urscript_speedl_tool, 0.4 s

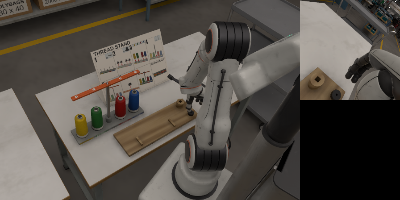R 311 1030 914, 1 100 2, 71 -2 71, 59, tips 21 26 177, 33 107 178, 9 107 178, -14 57 94, -31 55 85. Base. Camera 1890, 6 74 67, 100 -8 0

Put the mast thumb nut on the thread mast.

speedl(in_tool([0.011, -0.006, 0.104, -0.02, -0.01, 0.02]), a=5)
rq_move(172)
set_thumb([0.000, 0.012, 0.000])
set_index([0.000, -0.016, 0.000])
set_middle([0.000, -0.016, 0.000])
set_ring([0.000, 0.000, 0.000])
set_little([0.000, 0.000, 0.000])
set_base([0.000, 0.000, 0.000])
